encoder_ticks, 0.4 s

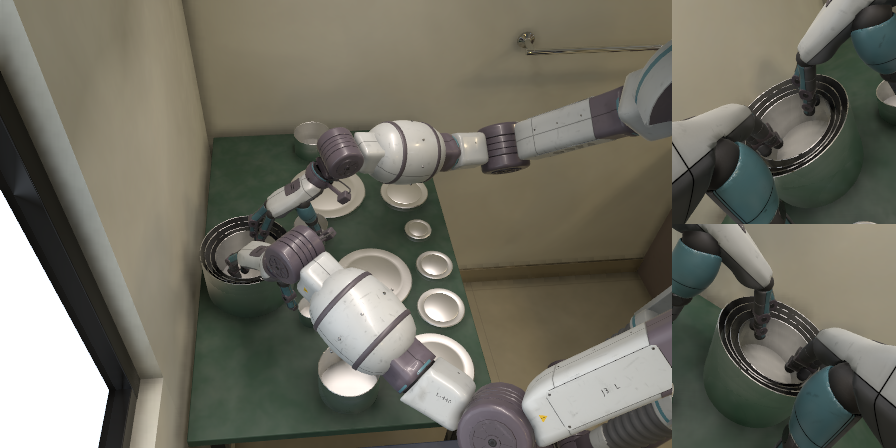R joints 50 29 -31 94 31 -72 20, 797 -178 99, 1 4 -100, 98 19 2, 119, tips 21 -14 152, 30 130 154, 6 130 154. L joints 60 13 -40 80 36 -69 6, 825 -35 98, -1 -4 -100, -85 53 -2, 119, tips 21 14 152, 30 -130 154, 6 -130 154. Torso joints 525. Base. Camera 607 755 1141, 6 -69 -72, -100 -9 0
2621,2375,1697,3112,2400,1227,2273,119,21,-14,152,30,130,154,6,130,154,2731,2199,1588,2955,2453,1267,2115,119,21,14,152,30,-130,154,6,-130,154,525,0,0,2048

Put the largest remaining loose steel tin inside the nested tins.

2620,2371,1697,3114,2386,1223,2287,119,21,-14,152,30,130,154,2,125,155,2729,2199,1589,2958,2440,1266,2129,119,21,13,152,30,-130,154,2,-126,154,525,0,0,2048
